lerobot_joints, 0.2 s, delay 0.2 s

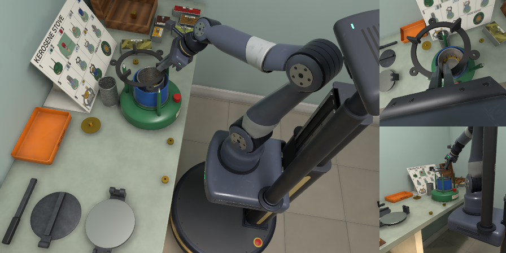R joints 40 -5 110 32 49 124, 392 -162 279, 61 0 -79, 0 -100 0, 8. Torso joints 458. Base. Camera 266 554 1035, 0 -54 -84, -99 -13 9
{"j1.pos": 40.0, "j2.pos": -5.1, "j3.pos": 110.5, "j4.pos": 31.8, "j5.pos": 48.6, "j6.pos": 124.2, "grip.pos": 7, "t1.pos": 458.3, "forward.pos": 0.0, "left.pos": 0.0, "turn_left.pos": 0.0}

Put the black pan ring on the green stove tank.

{"j1.pos": 48.4, "j2.pos": -5.2, "j3.pos": 112.0, "j4.pos": 36.2, "j5.pos": 51.5, "j6.pos": 114.2, "grip.pos": 0, "t1.pos": 458.4, "forward.pos": 0.0, "left.pos": 0.1, "turn_left.pos": 0.0}
